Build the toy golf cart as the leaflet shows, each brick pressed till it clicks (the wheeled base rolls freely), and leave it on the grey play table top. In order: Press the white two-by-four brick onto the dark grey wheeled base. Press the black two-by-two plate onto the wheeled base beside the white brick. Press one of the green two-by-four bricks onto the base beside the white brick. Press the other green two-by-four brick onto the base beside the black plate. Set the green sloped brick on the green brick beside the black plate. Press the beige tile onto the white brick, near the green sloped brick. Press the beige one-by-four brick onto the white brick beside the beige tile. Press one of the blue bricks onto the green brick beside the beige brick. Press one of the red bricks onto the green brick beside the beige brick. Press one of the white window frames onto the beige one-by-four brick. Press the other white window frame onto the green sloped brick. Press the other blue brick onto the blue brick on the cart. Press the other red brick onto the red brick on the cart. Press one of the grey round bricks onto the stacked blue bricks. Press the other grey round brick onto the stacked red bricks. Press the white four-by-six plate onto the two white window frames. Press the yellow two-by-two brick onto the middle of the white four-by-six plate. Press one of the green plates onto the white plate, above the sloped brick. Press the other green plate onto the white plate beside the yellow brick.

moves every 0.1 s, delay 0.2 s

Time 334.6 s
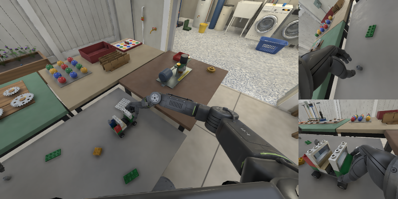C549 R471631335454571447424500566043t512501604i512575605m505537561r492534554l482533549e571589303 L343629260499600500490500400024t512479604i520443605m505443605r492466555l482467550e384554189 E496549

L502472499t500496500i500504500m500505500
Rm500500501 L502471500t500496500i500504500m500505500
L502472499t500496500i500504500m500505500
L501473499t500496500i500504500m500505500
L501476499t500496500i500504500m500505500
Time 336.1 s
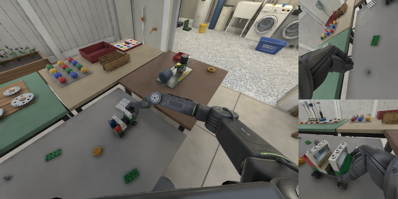C549 R472631335454571447424500565042t512501604i512575605m505537561r492534554l482533549e571589303 L343612261499600500490500400000t513464604i520458605m506458605r492466553l482467548e387547185 E496549

Rt500497500i500503500 Lr500500498l500500498
Rt500497500i500503500 Lr500499498
Rt500493500i500509500
Rt500492499i500511499l500500501
hold
hold
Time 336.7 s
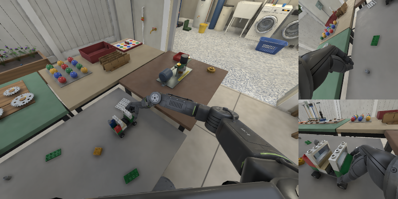C549 R472631335454571447424500566054t512494604i512584605m505537562r492533555l482533549e571589303 L343612260499600500491500400000t513465604i520457605m505458605r492465551l482467546e387547185 E496549

hold
Rt500499500
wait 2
R502498500
R506490506
R511481511
R513474513
R512473511
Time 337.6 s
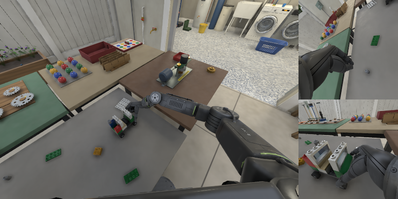C549 R473630336454571447425500566061t512490603i512589604m505537562r492534555l482533550e572588303 L343612261499600500491500400000t513465604i520457605m505458605r492465550l482467546e387547185 E496549

R508480507
hold
hold
hold
hold
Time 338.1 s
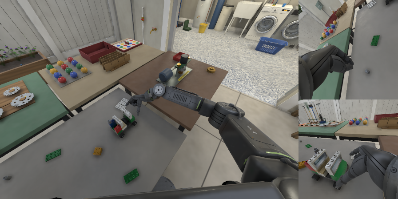C549 R476621340454571447424500566061t512490603i512589604m505537562r492534555l482533550e574585305 L343612260499600500491500400000t513465604i520457605m505458605r492465550l482467546e387547185 E496549

R501498499 L501497499
R501492499e500491501 L501491499e499492501
R501482499e500482501 L501482499e500484501
R501473499e500474501 L501473499e500476500
R501468499e500471501 L501467499e500472500
R501469499e500472501 L501468499e500472500
